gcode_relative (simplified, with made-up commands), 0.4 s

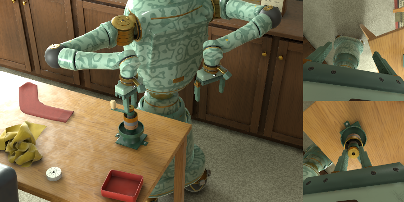R 352 -345 168, 1 0 -100, 34 -94 0, 29. L 397 1 139, -1 0 -100, 0 -100 0, 110. Camera 1687 -980 1268, -71 39 -59, 49 87 -1

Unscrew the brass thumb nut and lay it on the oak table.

T1 G91 G1 X0.5 Y-0.6 Z0.2 A-0.3 B0.4 C47.1 S16.7
